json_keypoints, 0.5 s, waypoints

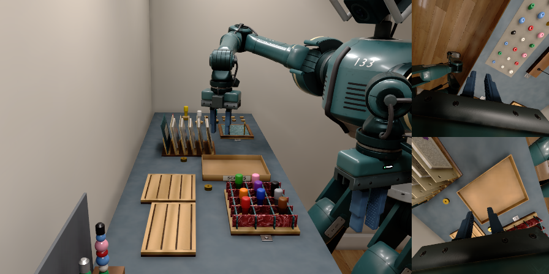R 367 -230 130, -1 0 -100, -82 58 1, 32. L 331 363 152, 1 0 -100, 100 1 1, 20. Base. Camera 738 783 466, -29 -90 -32, -95 30 2
{"right": {"points": [368.4, -229.1, 250.2, 388.1, -244.6, 130.1, 346.0, -214.7, 130.4]}, "left": {"points": [329.7, 363.6, 272.2, 350.7, 363.4, 152.4, 310.6, 363.0, 152.1]}, "base": [0.0, 0.0, 0.000]}

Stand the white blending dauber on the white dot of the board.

{"right": {"points": [339.0, -420.8, 265.6, 358.3, -437.2, 145.5, 316.2, -407.2, 145.8]}, "left": {"points": [329.7, 363.4, 272.2, 350.7, 363.4, 152.4, 310.6, 362.9, 152.1]}, "base": [0.1, 0.2, 0.000]}
